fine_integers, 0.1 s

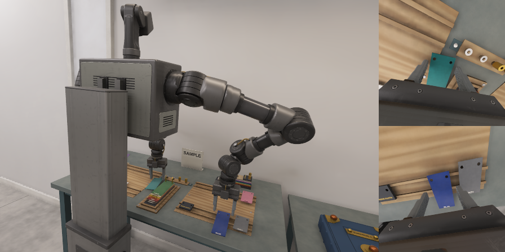R 207 -386 909, 0 0 -100, 10 -99 0, 68. L 360 65 876, 1 -5 -100, 25 -97 5, 66. Base. Camera -576 -549 1437, 89 41 -21, 43 -90 7
20712,-38561,90929,-31337,-1610,-9,6809,35974,6453,87597,30675,3839,70,6604,0,0,0

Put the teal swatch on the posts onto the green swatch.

20699,-38561,90938,-31341,-1609,-10,6809,35978,6451,86685,30589,3793,157,6604,0,0,-5
